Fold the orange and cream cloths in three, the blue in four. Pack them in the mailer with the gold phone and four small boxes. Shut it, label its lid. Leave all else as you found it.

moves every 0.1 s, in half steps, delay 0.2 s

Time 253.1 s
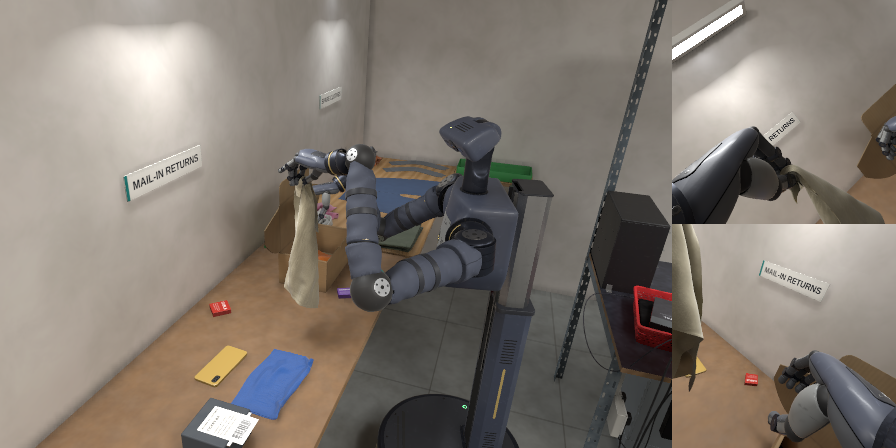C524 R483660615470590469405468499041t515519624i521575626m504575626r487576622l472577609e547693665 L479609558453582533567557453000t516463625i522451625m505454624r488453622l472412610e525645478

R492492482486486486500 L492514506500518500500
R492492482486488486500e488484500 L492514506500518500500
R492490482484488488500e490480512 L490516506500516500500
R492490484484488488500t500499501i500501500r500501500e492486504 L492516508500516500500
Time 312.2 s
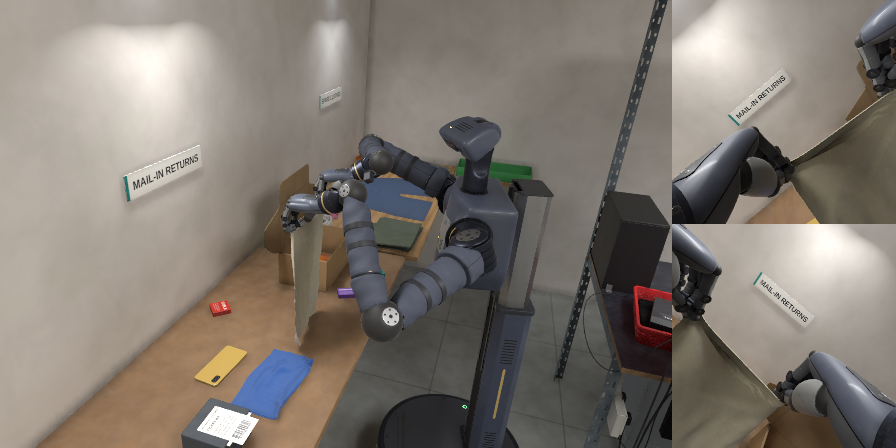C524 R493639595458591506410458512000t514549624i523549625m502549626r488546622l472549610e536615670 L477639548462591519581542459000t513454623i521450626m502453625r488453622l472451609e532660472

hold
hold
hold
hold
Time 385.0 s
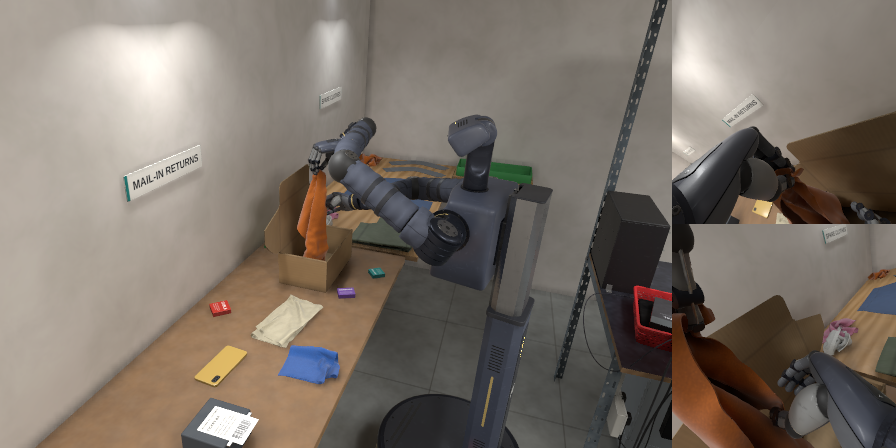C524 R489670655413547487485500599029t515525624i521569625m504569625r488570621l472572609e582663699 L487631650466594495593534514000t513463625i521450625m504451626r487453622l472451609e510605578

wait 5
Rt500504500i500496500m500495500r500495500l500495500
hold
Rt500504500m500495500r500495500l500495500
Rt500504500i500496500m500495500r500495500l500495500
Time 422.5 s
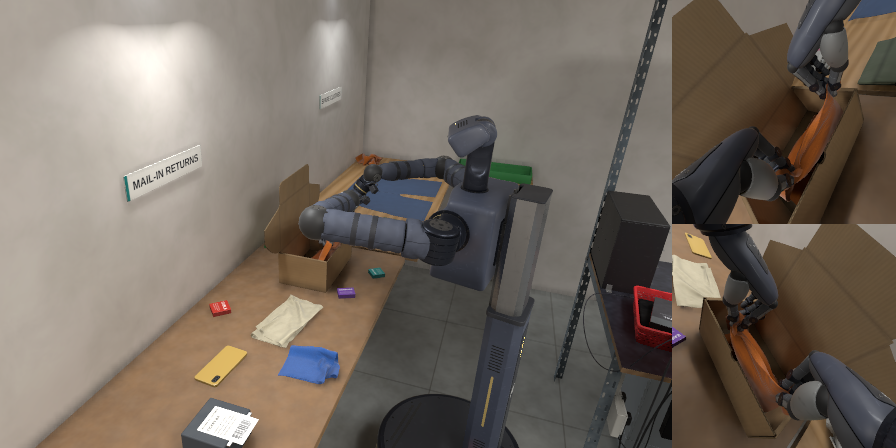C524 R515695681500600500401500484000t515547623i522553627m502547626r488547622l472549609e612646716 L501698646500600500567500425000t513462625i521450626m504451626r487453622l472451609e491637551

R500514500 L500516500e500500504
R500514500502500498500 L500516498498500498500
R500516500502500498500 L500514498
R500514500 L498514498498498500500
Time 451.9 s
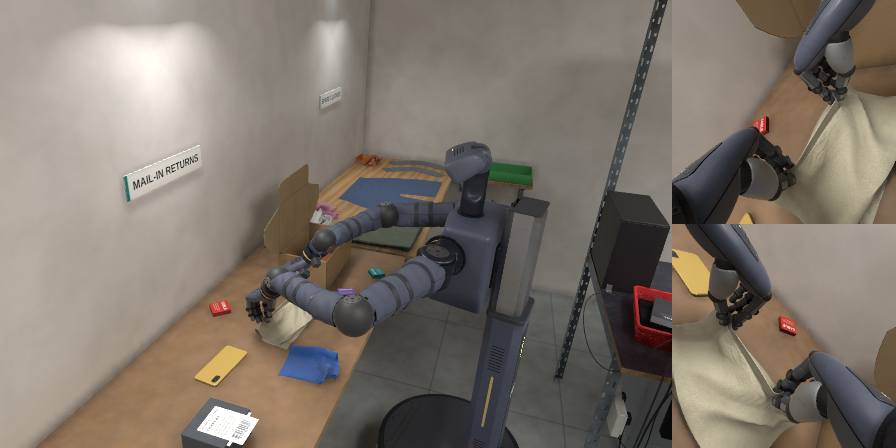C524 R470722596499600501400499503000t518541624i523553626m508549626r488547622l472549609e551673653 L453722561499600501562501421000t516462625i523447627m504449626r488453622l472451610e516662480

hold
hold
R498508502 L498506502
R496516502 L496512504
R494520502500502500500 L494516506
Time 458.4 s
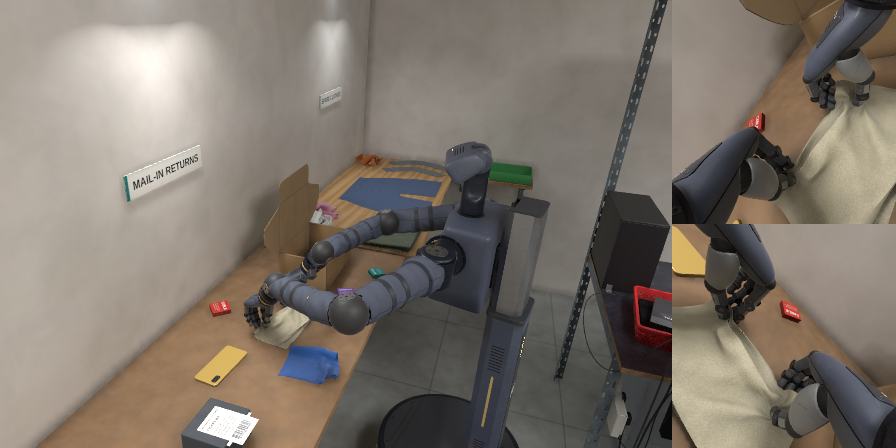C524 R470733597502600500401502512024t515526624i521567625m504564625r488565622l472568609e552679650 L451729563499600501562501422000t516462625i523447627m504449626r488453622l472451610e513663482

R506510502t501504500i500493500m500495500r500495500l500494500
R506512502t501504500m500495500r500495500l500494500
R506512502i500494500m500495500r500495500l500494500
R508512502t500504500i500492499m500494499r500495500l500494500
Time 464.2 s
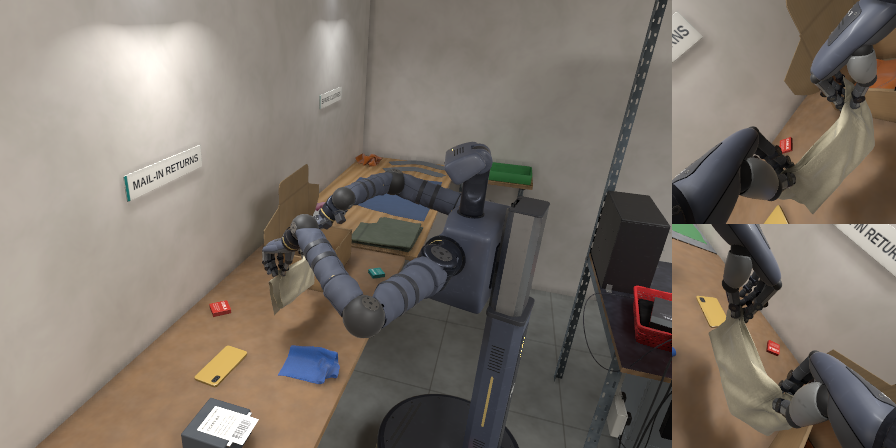C524 R481685598492600499401492489000t515537624i520553626m504550626r488547622l473548610e557645667 L466680563494600506571508430000t516461625i523447627m504449626r488453622l472451610e521659475

R511468534500498500500e519484528 L515468532500502500500
R515472546 L519472544
R517474550500498500500 L521472550500502500500e477474526
R517472550 L521472548
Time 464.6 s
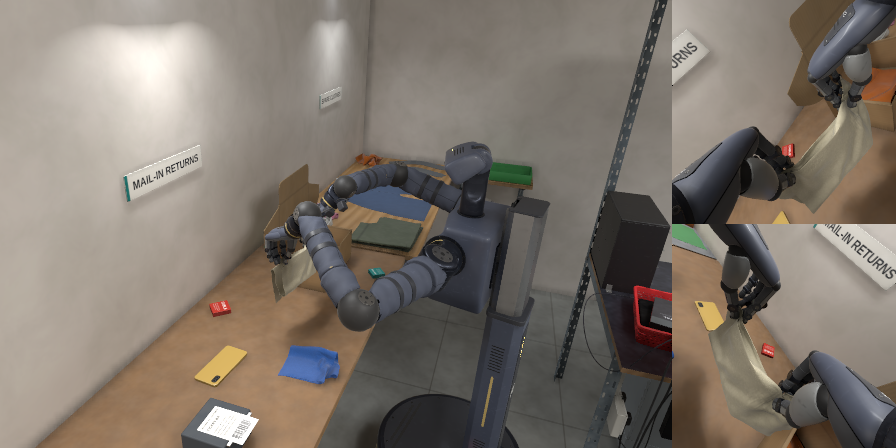C524 R483676604491600499401491488000t516537624i520553627m504550626r488547622l473548610e562638673 L468672568494600506570509429000t516461625i523447627m504449626r488453622l472451610e516656480

R519472548 L521472544500502500500
R519478550 L521480548
R519490560 L523490558
R521500566 L525498565
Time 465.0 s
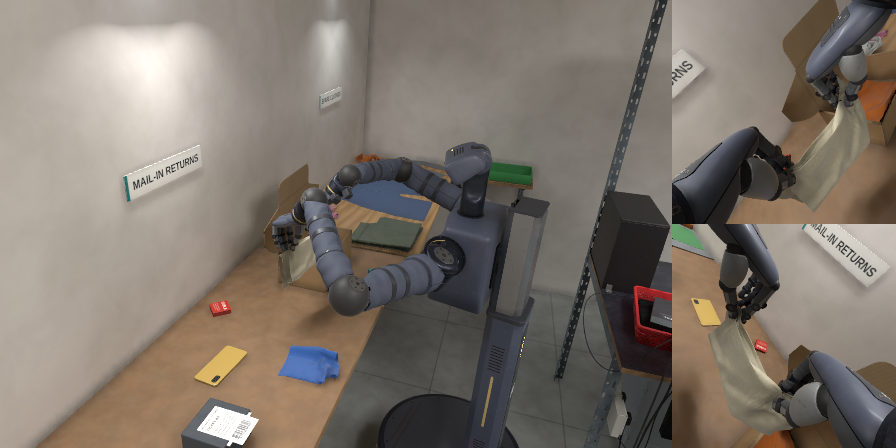C524 R487670614491600499401491487000t516537624i520553627m504550626r488547622l473548610e567637681 L473666578494600506569509428000t516461625i523447627m504449626r488453622l472451610e511650487

R523502568 L525500567
R523500566 L523500564
R523498564 L525500563e477472546
R523500566 L525500563
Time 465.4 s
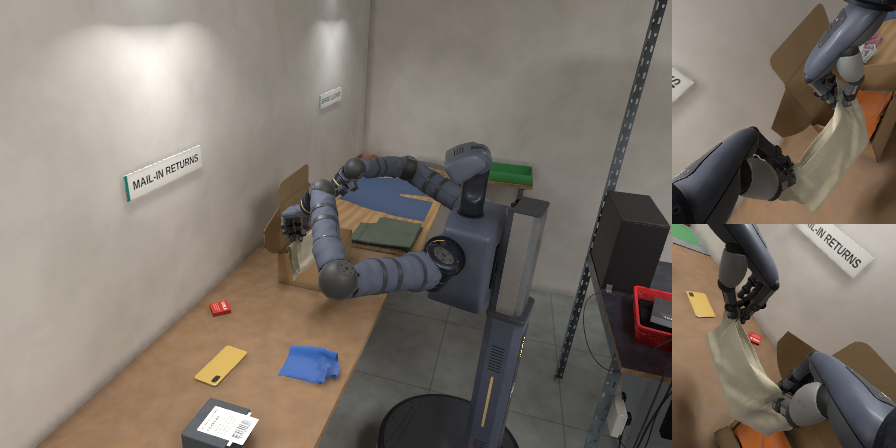C524 R492670629491600499401491487000t516537624i520553627m504550626r488547622l473548610e575640692 L478665592494600506569509428000t516461625i523447627m504449626r488453622l472451610e505645497

R523500566 L525498563
R523500566 L523500564
R523500566 L523500564
R523500566 L525500563
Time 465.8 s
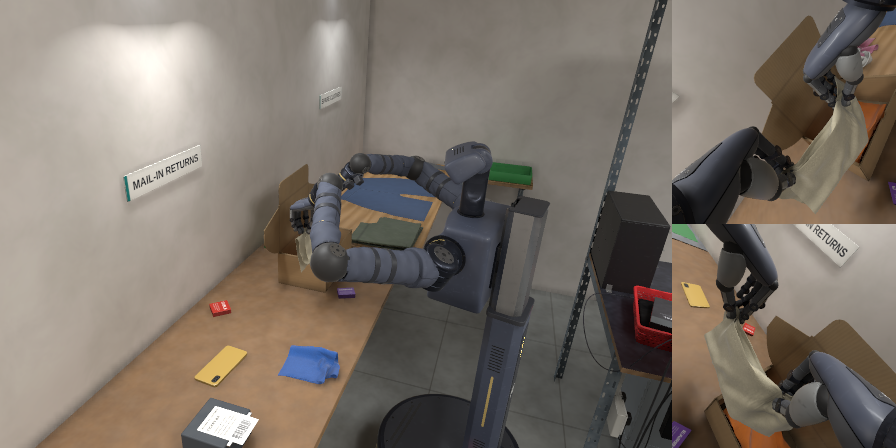C524 R497669642491600499401491487000t516537624i520553627m504550626r488547622l473548610e584643700 L483665606494600506569509428000t516461625i523447627m504449626r488453622l472451610e500640508

R523500566 L525498563e489476560
R523500566 L525500563e493474562
R523500566 L525500563
R519502558 L521504558
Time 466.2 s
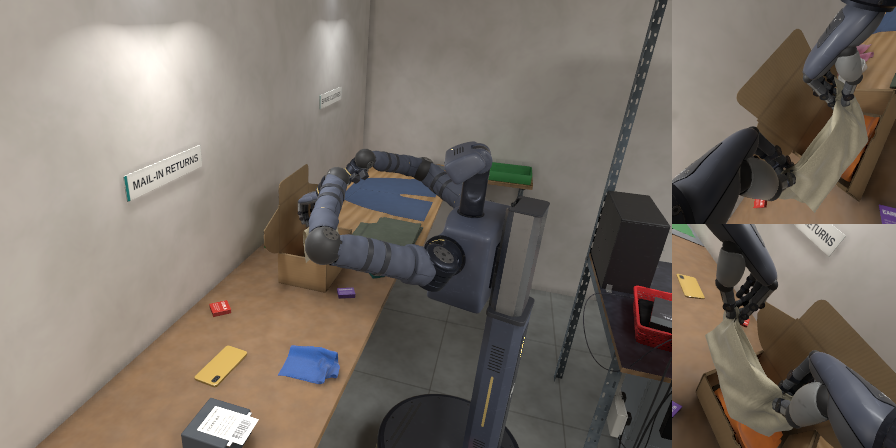C524 R501670655491600499401491487000t516537624i520553627m504550626r488547622l473548610e591645706 L488665618494600506569509428000t516461625i523447627m504449626r488453622l472451610e498636519

R515508544 L515510544
R511514534 L511514534
R511516530 L511514530
R513516532 L513514530
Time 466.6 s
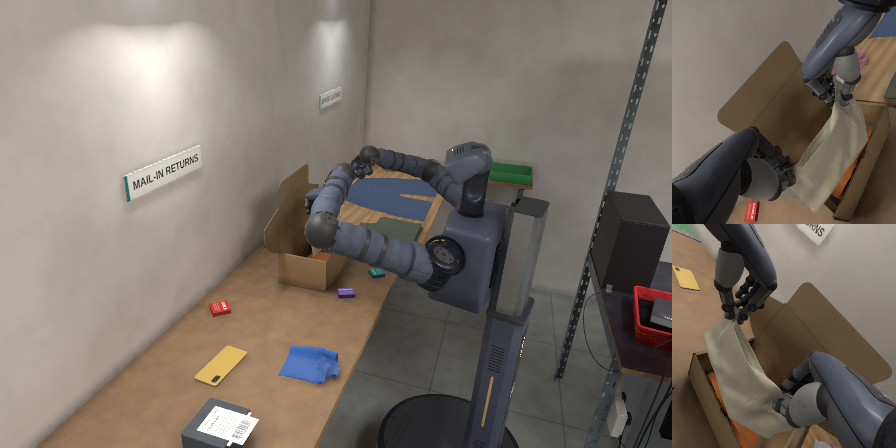C524 R505671668491600499401491487000t516537624i520553627m504550626r488547622l473548610e600649711 L493667631494600506569509428000t516461625i523447627m504449626r488453622l472451610e496633533

R513514534 L513516532
R509518528e524506510 L509518526
R504526514 L504524514
R502530504 L502530502e498506504
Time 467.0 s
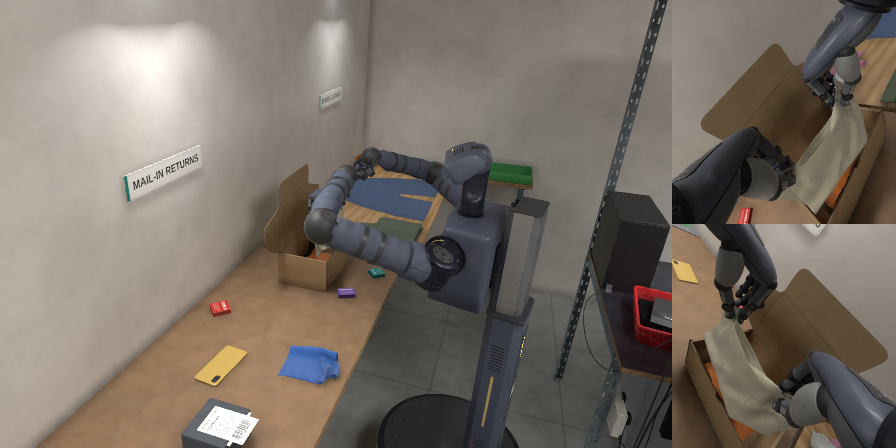C524 R508674675491600499401491487000t516537624i520553626m504550626r488547622l473548610e605652713 L495670638494600506569509428000t516461625i523447627m504449626r488453622l472451610e496634539

R500530500500500498500 L500532500
R500530502 L500530502498500500500
R502532504 L502532502498500498500
R502532504500500498500 L502532502
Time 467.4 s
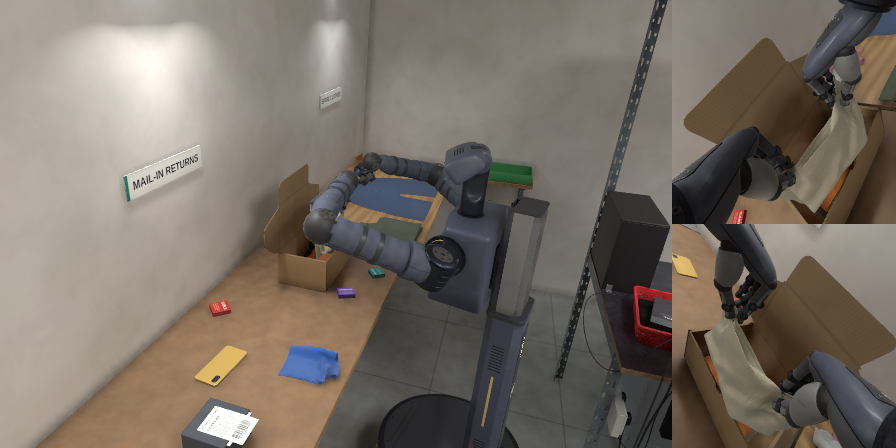C524 R508681676492600499401492487000t516537624i520553626m504550626r488547622l473548610e606654714 L495677639494600506569509428000t516461625i523447627m504449626r488453622l472451610e495636540

R502530502 L500532502
R500524500 L500522500
R500512502 L502510500
L502502500
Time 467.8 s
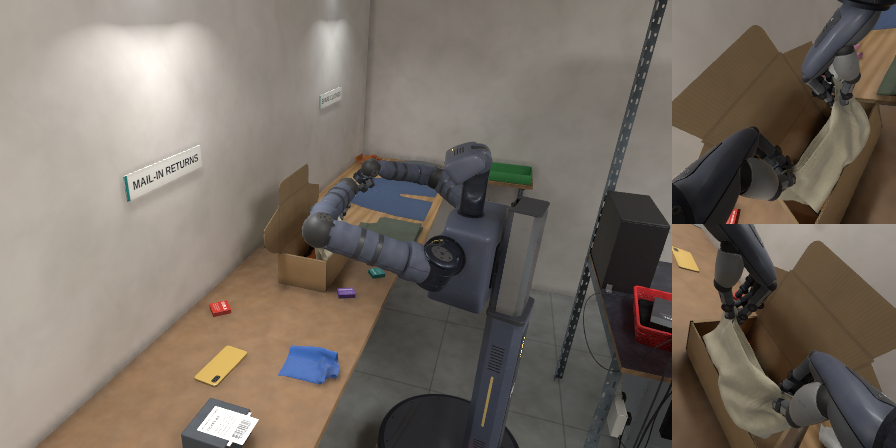C524 R509687677493600499401493487000t516537624i520553626m504550626r488547622l473548610e607657714 L496683640495600505569508428000t516461625i523447627m504449626r488453622l472451610e494638541

hold
hold
hold
hold
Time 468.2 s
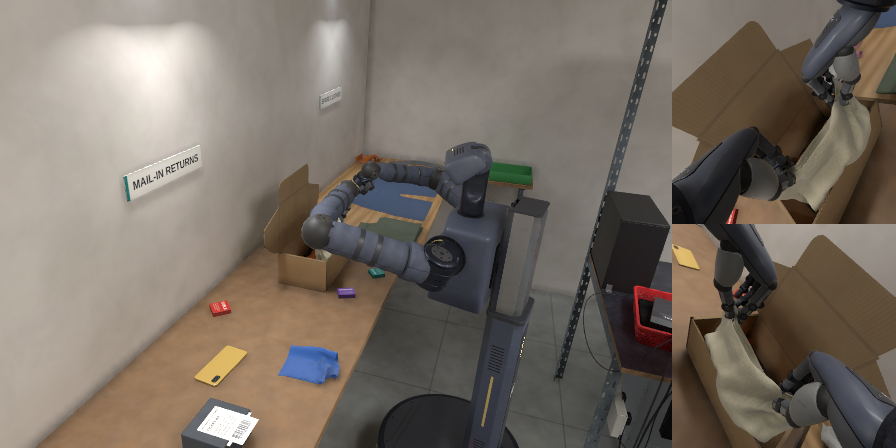C524 R509688677493600499401493487000t516537624i520553627m504550626r488547622l473548610e607658715 L496684640495600505569508428000t516461625i523447627m504449626r488453622l472451610e494639541

hold
R502498500 L500496500
R502486498 L502486498
R504474496 L504476496
R506470496502498500500 L506470496
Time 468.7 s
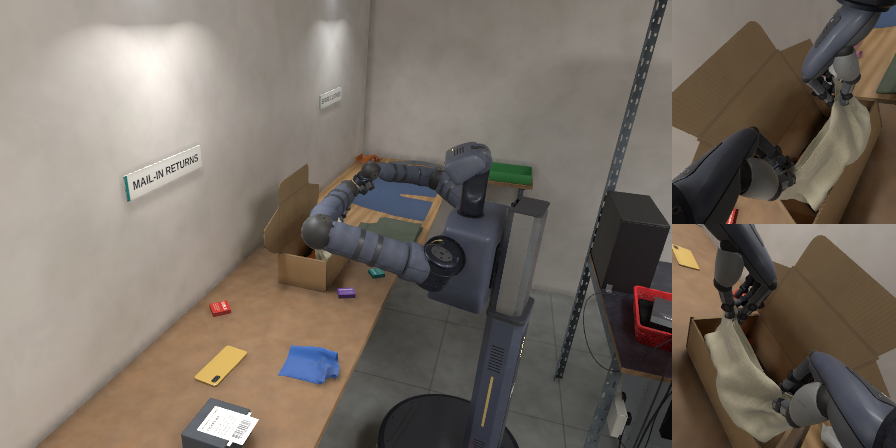C524 R509688677493600499401493487000t516537624i520553627m504550626r488547622l473548610e607657714 L496684640495600505569508428000t516461625i523447627m504449626r488453622l472451610e494638541

R508470496 L506468496498500500500
R506470496 L506470496e508478498
R506468496 L506470498
R506468496 L506470496500500498500
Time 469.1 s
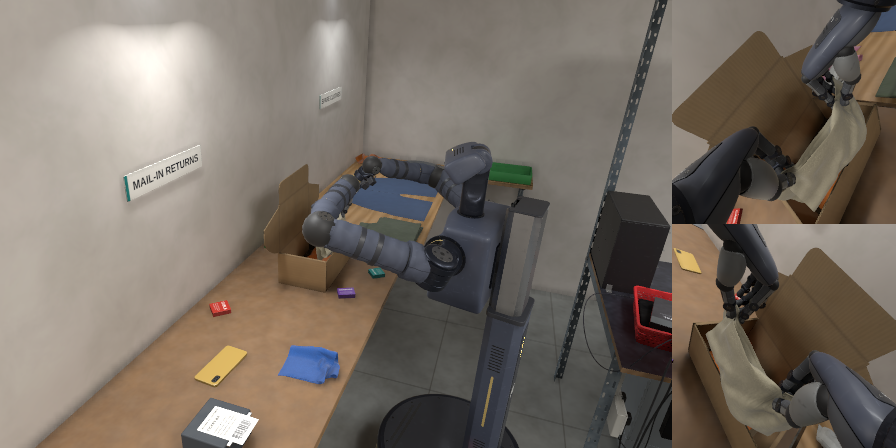C524 R510681676493600500401493486000t516537624i520553626m504550626r488547622l473548610e607654714 L497677639495600505569507428000t516461625i523447627m504449626r488453622l472451610e495635541

R508472494 L508472496
R520484492500500496500 L520482492498500498500
R532494489500500494500e518486504 L532494489496500496500
R538498487500500494500 L538498487496500496500
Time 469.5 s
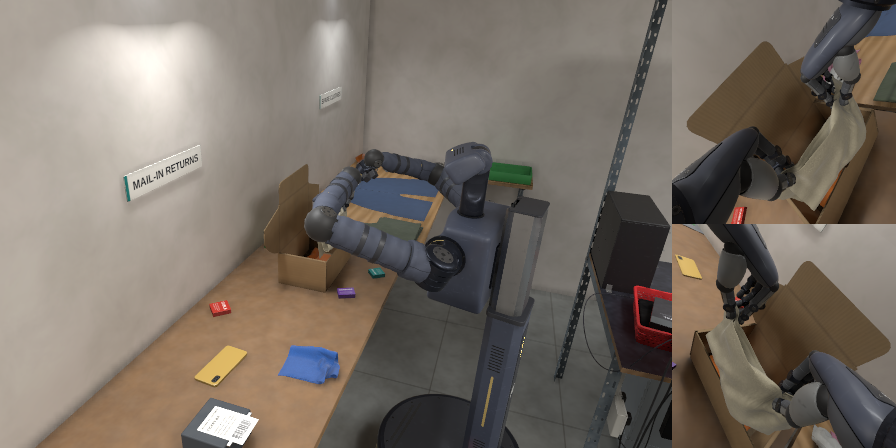C524 R511676675493600500401493486000t516537624i520553626m504550626r488547622l473548610e607652714 L498672639495600505569506428000t516462625i523447627m504449626r488453622l472451610e496633540

R538500487500500494500 L538498487496500496500
R536500485500500494500 L538500487496500496500
R534502487502500494500 L534502489496500496500
R522512494 L522512494
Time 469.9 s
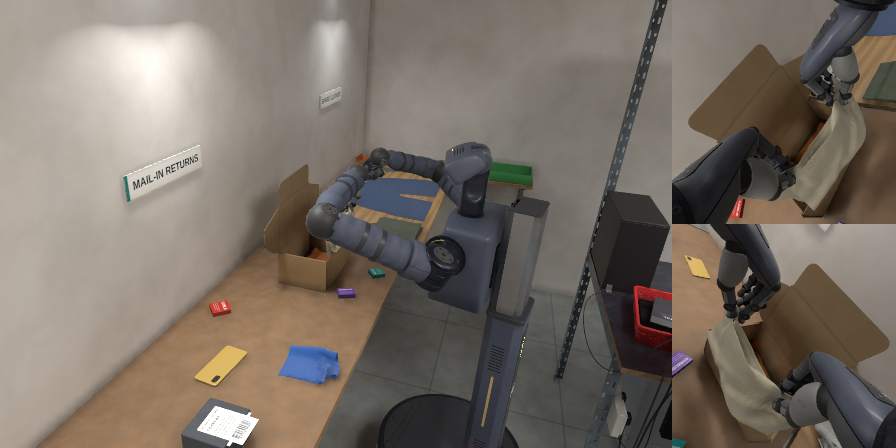C524 R520675672498600500401498486000t516537624i520553626m504550626r488547622l473548610e612650715 L507671636498600501569502428000t516462625i523447627m504449626r488453622l472451610e497630541

R506524498 L506524498498500498500
R498530500 L498530500
R496532500 L496532500e496508498
R498530500 L498530500
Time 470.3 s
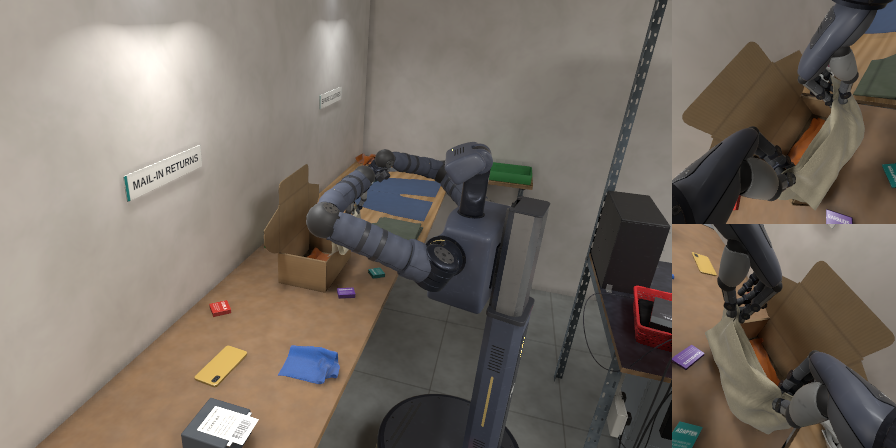C524 R523678671500600501401500486000t516537624i520553626m504550626r488547622l473548610e613652716 L511674635500600500569500428000t516462625i523447627m504449626r488453622l472451610e496632542

R500528500 L500528500
R500528500 L500530498
R498528502 L498528500
R492524504 L490524502
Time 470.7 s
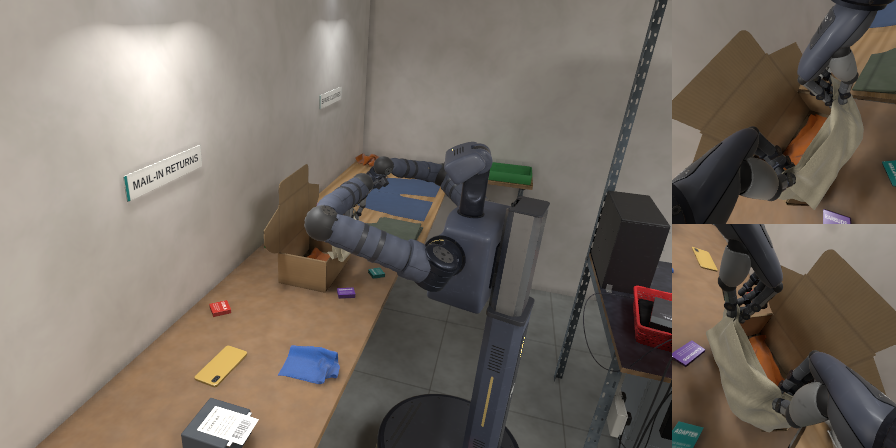C524 R523685671500600501401500486000t516537624i520553626m504550626r488547622l473548610e614655716 L510681635500600499569499428000t516462625i523447627m504449626r488453622l472451610e495634542

R486518504 L484518504502502502500
R482514504500498502500 L480516504
R482514504 L480516504
R482512506 L480514506
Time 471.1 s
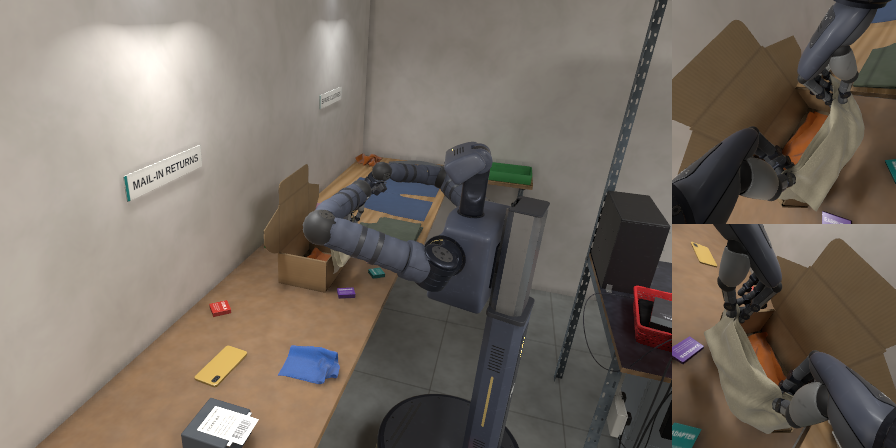C524 R521689672500600500401500486000t516537624i520553626m504550626r488547622l473548610e613657716 L508685635500600500569500427000t516462625i523447627m504449626r488453622l472451610e495636542

R482512508500500502500 L480514506502500502500
R482514506 L482514506
R482514504498500502500 L482514504
R482514504 L480514506500502502500
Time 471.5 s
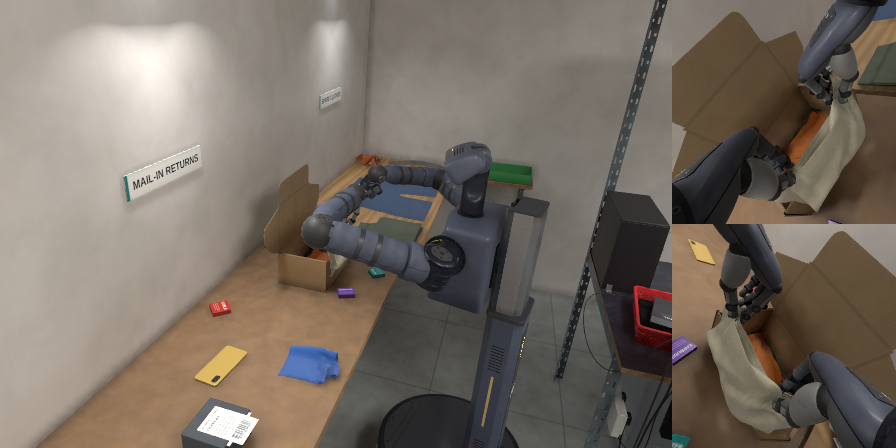C524 R517693673498600500401498485000t516537624i520553626m504550626r488547622l473548610e610659715 L503689637499600501569501427000t516461625i523447627m504449626r488453622l472451610e494640541

R484512506500498502500 L480516506
R484514506e494498498 L482516506502502502500
R482514506500500502500e492500498 L482514504e498506496
R484512504500500502500 L484516502e498504496
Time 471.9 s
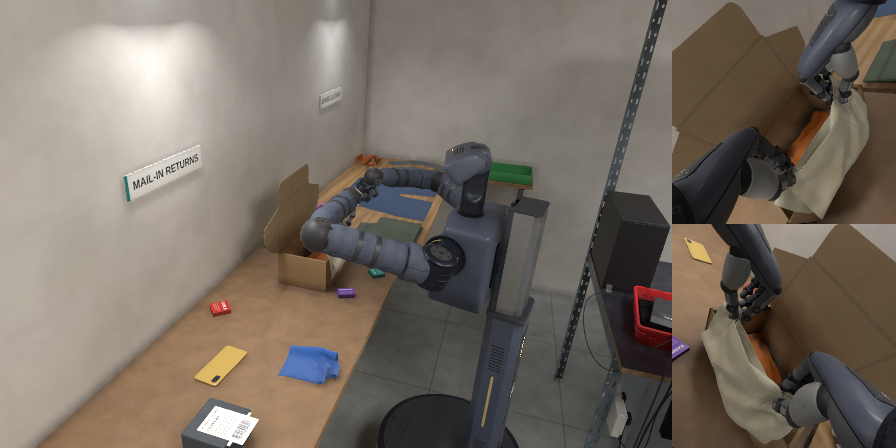C524 R513695674497600500401497485000t516537624i520553626m504550626r488547622l473548610e609660715 L500692638498600501568502427000t516462625i523447627m504449626r488453622l472451610e493642541

R488514504 L486516504e498506500
R490516504500498502500 L488518504
R490514504 L488516504
R490516504 L488516504502502502500
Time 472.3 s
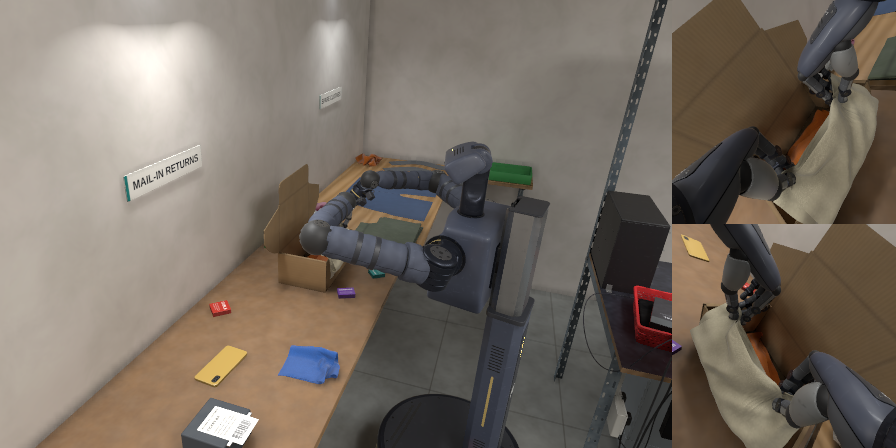C524 R510699675496600500401496484000t516537624i520553626m504550626r488547622l473548610e607662715 L496696639498600502568503426000t516462625i523447627m504449626r488453622l472451610e492644541

R490516504 L488516504
R490516504 L486516504
R490514504 L486516504
R490514504500498502500 L488516504
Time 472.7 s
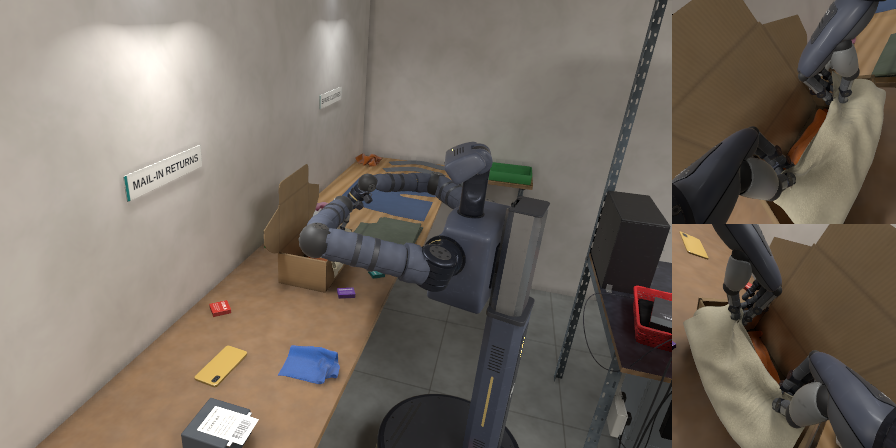C524 R507702676496600500401496483000t516537624i520553626m504550626r488547622l473548610e605663714 L493700640497600503567504426000t516462625i523447627m504449626r488453622l472451610e492646542

R490514504 L488516504
R490516504 L488516504502502500500
R490516502 L488516504
L492510500
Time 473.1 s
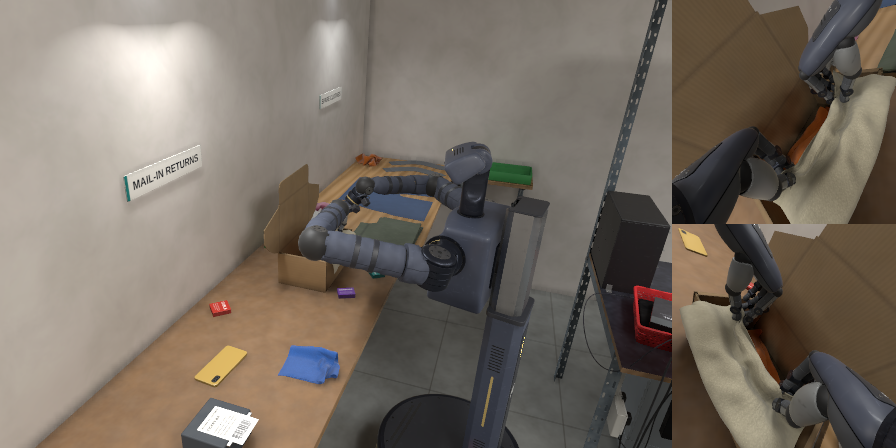C524 R505705677495600499402495483000t516537624i520553626m504550626r488547622l473548610e604665714 L490703641497600503567504426000t516462625i523447627m504449626r488453622l472451610e491649542

R498502500 L498502500500500502500
R500498502
hold
hold
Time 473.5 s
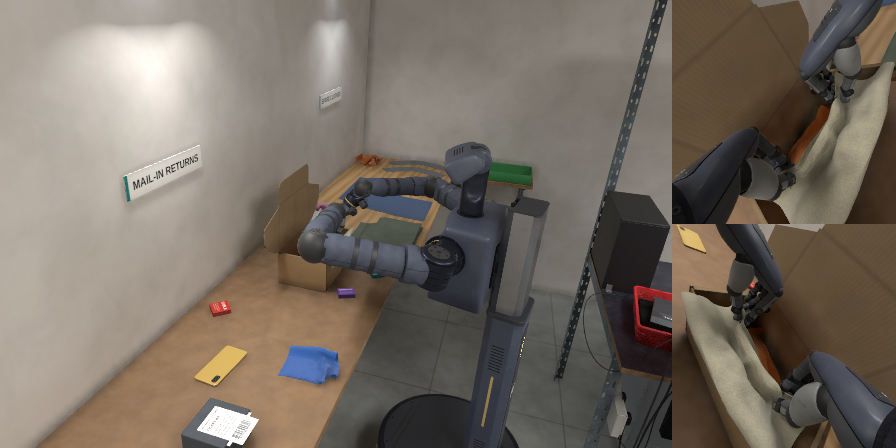C524 R504707677495600500402495483000t516537624i520553626m504550626r488547622l473548610e604666714 L489705642497600504566505425000t516462625i523447627m504449626r488453622l472451610e491650542

hold
hold
hold
hold
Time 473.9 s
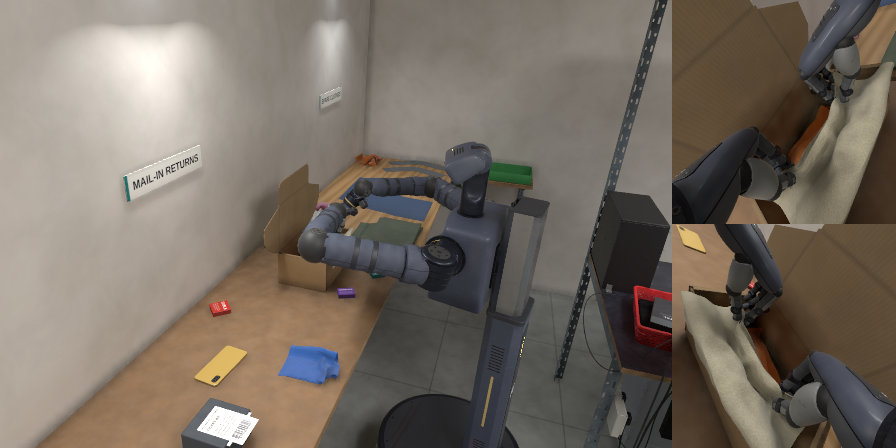C524 R504707677495600500402495483000t516537624i520553626m504550626r488547622l473548610e604666714 L489705642496600504566505425000t516461625i523447627m504449626r488453622l472451610e491650542

hold
hold
hold
R496504502 L496506500
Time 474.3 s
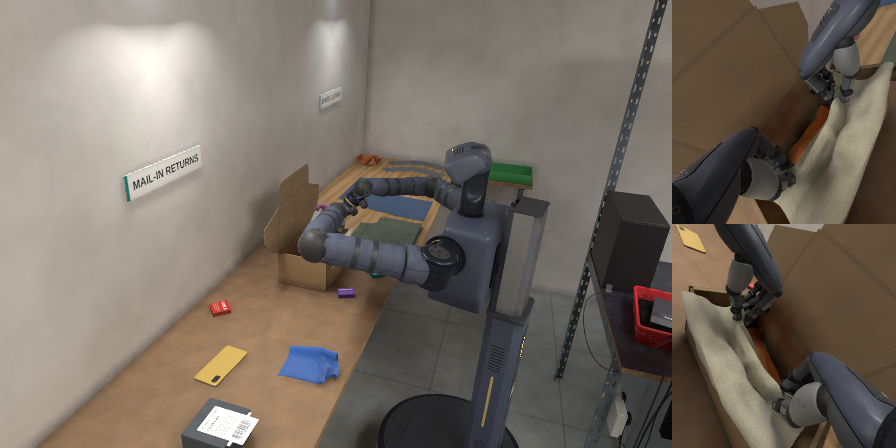C524 R504707678495600499402495483000t516537624i520553626m504550626r488547622l473548610e604666714 L489705642496600504566505425000t516461625i523447627m504449626r488453622l472451610e491650542

R492510502500500502500 L490512502
R488512504 L486514504
R488512504 L488514504502500500500
R488512504500500502500 L488512504502500502500
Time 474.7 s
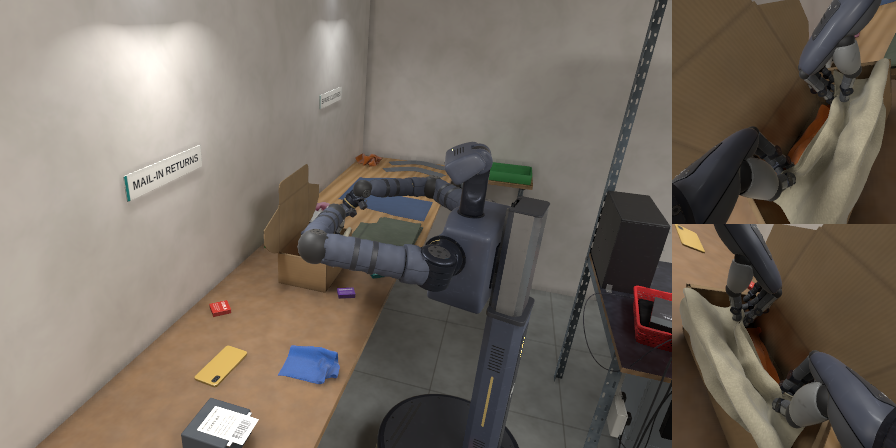C524 R503708678494600499402494483000t516537624i520553626m504550626r488547622l473548610e603666713 L488707642496600504566505425000t516461625i523447627m504449626r488453622l472451610e491650542

R490512504 L488512502
R490510504 L490512502
R490510504498500502500 L490514504502500500500e500500502
R488512504 L488514504e500502504
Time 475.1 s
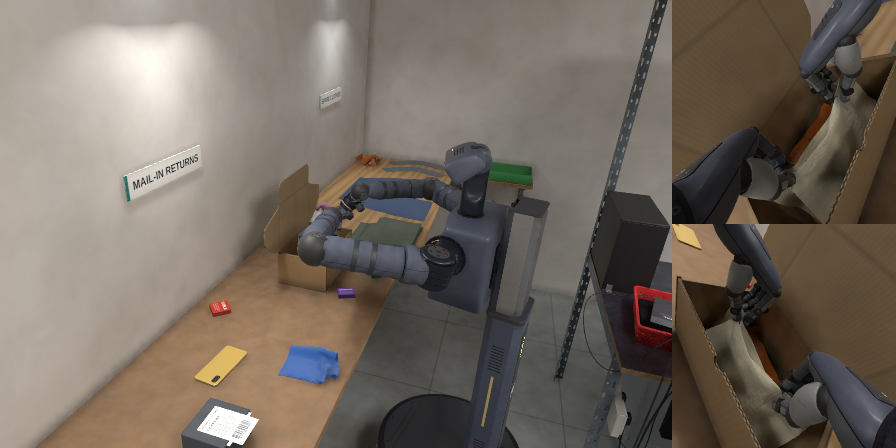C524 R500711679493600499402493483000t516537624i520553626m504550626r488547622l473548610e602668713 L485710643496600504566506425000t516461625i523447627m504449626r488453622l472451610e491653543

R488512504 L488512504502500502500
R490512502 L488512502
R490510502500500502500 L488512502
R488510504 L488512502502498502500
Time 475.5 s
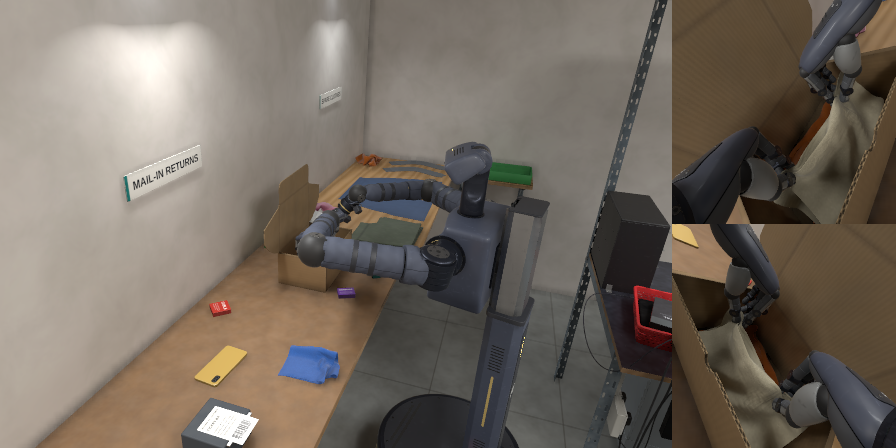C524 R497714680492600498402492483000t516537624i520553626m504550626r488547622l473548610e600670712 L482713644495600506566508425000t516461625i523447627m504449626r488453622l472451610e491654543

R488510504500500502500 L490514504
R490512504 L490514504
R492512504 L492512502
R494512502 L492512502
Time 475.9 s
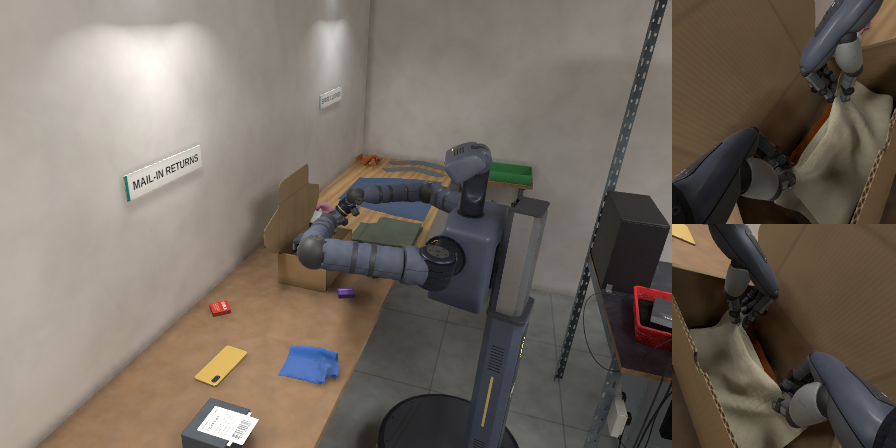C524 R495716681491600498402491483000t516537624i520553626m504550626r488547622l473548610e599671711 L480715645494600507567509426000t516461625i523447627m504449626r488453622l472451610e491656543

R494510502 L492512502
R494510502500500502500e494496498 L492512502
R492510502e496498498 L492512502
R492510502 L494512502502500502500
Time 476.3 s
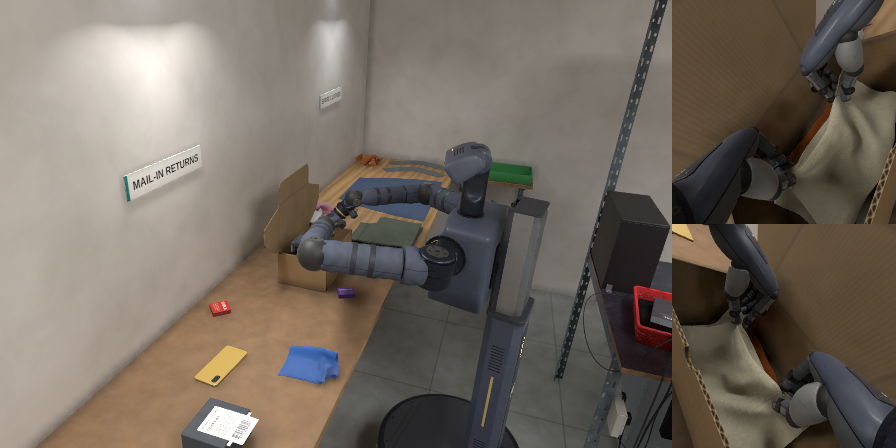C524 R493718681491600498402491483000t516537624i520553626m504550626r488547622l473548610e598672711 L478718645494600507567509426000t516461625i523447627m504449626r488453622l472451610e490657544

R492512502 L494512502
R492510504 L492512500
R494510502 L492512502
R494512502500500502500 L494512502
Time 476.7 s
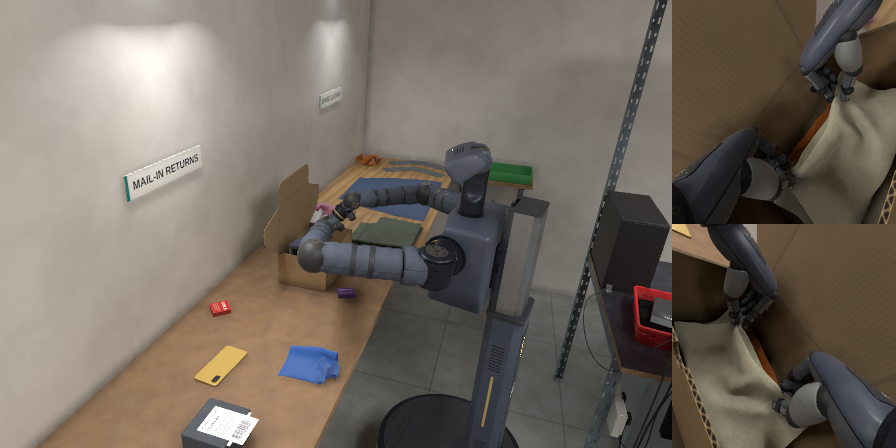C524 R491721682490600498402490483000t516537624i520553626m504550626r488547622l473548610e596673710 L476721646493600507567510426000t516461625i523447627m504449626r488453622l472451610e490659545

R492512502 L494512502
R492512502 L492512502
R494510502 L492512502
R496506502 L496508502
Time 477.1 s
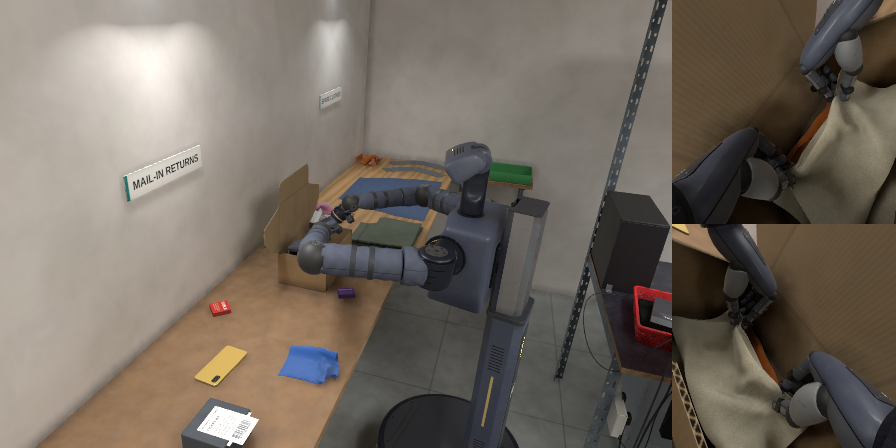C524 R490724682490599498402490483000t516537624i520553626m504550626r488547622l473548610e595674709 L475724647493600507567510426000t516461625i523447627m504449626r488453622l472451610e490661545

hold
hold
hold
hold
R500502500 L500502500
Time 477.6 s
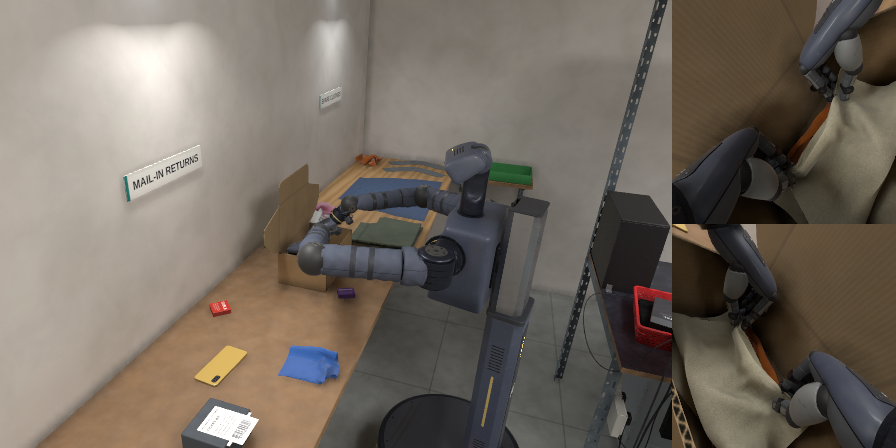C524 R489725683490599498402489483000t516537624i520553626m504550626r488547622l473548610e595675709 L474725647493600507567510426000t516461625i523447627m504449626r488453622l472451610e490662546

R498506500500502500500 L500506500502502502500
R498508500 L498508500
R498508498 L498508498
hold
R500502500 L500502500
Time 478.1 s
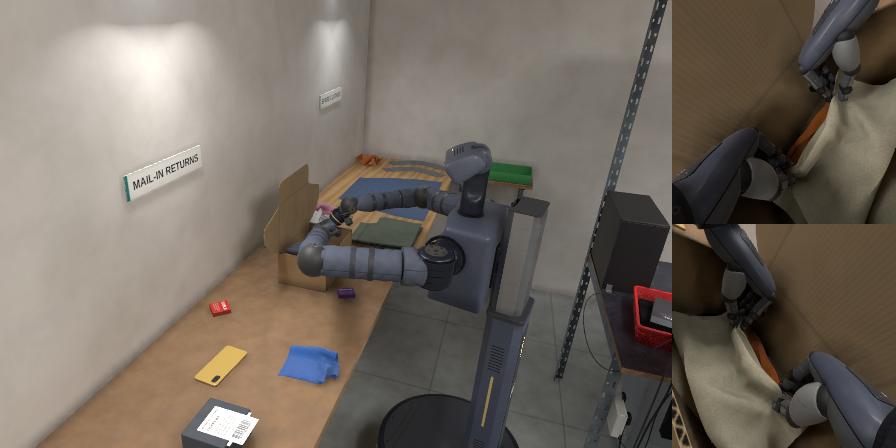C524 R489726682490599498402489484000t516537624i520553626m504550626r488547622l473548610e594676709 L474726647493599508566511426000t516461625i523447627m504449626r488453622l472451610e490663545

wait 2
Rl500501500 Li496521491r499499500
Rt502523490i500486494m500495496r499505500l499504500 Lt501477490i497513495m500504497r499495500l499495500
Rt500505497i501501498m500507498r500510500l498513501 Lt499496497i498499498m500492499r499488500l499489501
Rt499492500i500512499m500512500r500518500l499518500 Lt499510500i499488499m500487500r500482500l500483500
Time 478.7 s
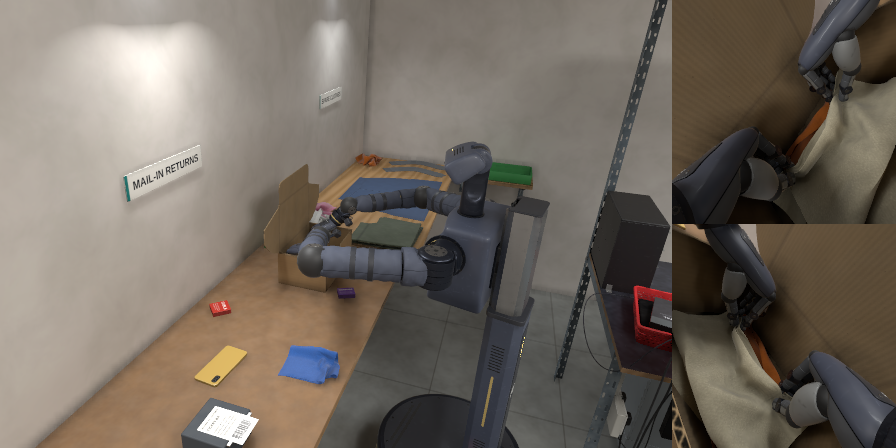C524 R489726682490599498402489484000t516537624i520553626m504550626r488547622l473549609e594676709 L474727647493599508566511426000t516462625i523447627m504449626r488453622l472451610e490663545

Rt499489500i499509498m501515499l500516500 Lt499513500i500487499m500488499r500484501
Rt499487501i499513499m501512500r500510500l501509499 Lt499514501i500487499m500490500r501490500l501493499
Rt500494501i500506500m500506500l501504499 Lt500506500i500495500m500495500l501495499
Rt500499500i500503500
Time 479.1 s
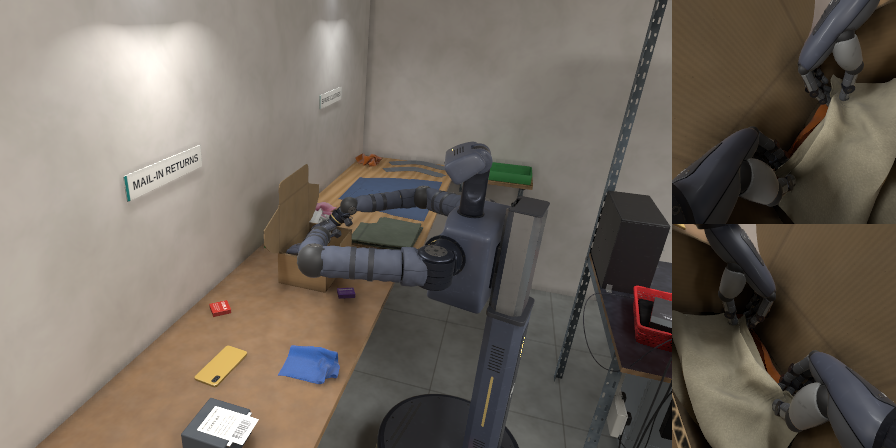C524 R489726683490599498402489484018t515530624i521562625m504563625r488564622l472567610e594676709 L474727647493599508566511426019t515470624i521436626m504437625r487435622l472435610e490663545

Rt500501500i500499501 Lt500499500i500501500
Rm500499500
Li500501500
hold
hold
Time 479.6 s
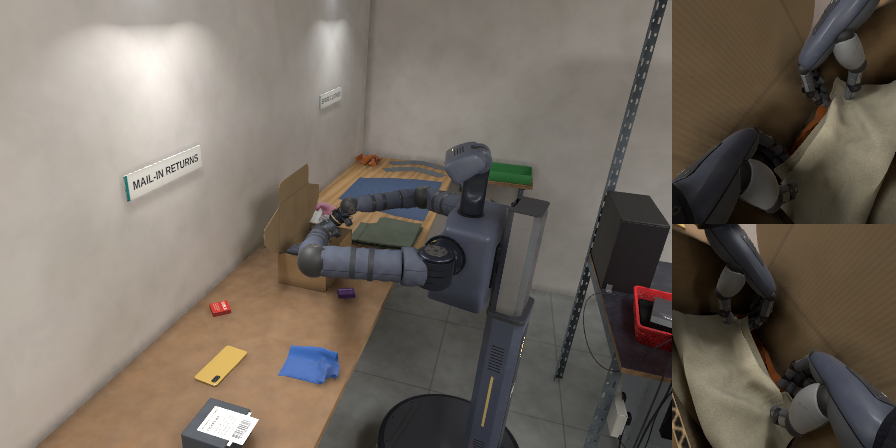C524 R489726682490599498402489484024t515527624i521566626m504567626r487566622l473569609e594676709 L474727647493599508566511426025t515473624i521433625m504433625r488433622l473431609e490663545

R500492500498500504500 L500492498502500502500
R498486502498500506500 L500486498504500504500
R498484502500500506500 L500482500506500504500
R498482502500500508500 L500482500504500504500e500490494
R498482502498500508500 L500482498504498504500e500488494
